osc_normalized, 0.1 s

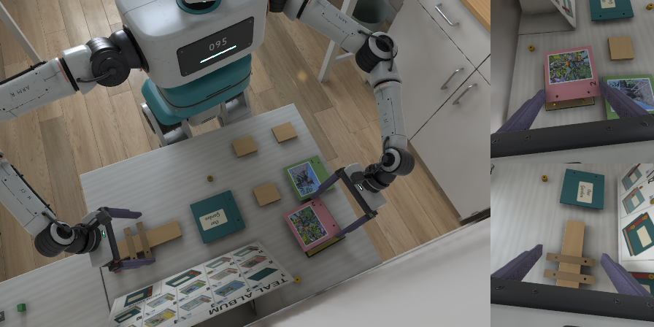R 352 -379 45, 9 53 -84, 99 -17 0, 128. L 573 100 56, -4 -53 -85, -100 8 0, 119. Base. Camera 681 -284 1024, -34 25 -90, 54 84 3

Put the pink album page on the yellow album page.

[0.000, 0.000, -0.022, 0.000, 0.000, 0.000, -1.00, 0.017, 0.015, -0.005, 0.000, 0.000, 0.000, -0.72, 0.000, 0.000, 0.000]
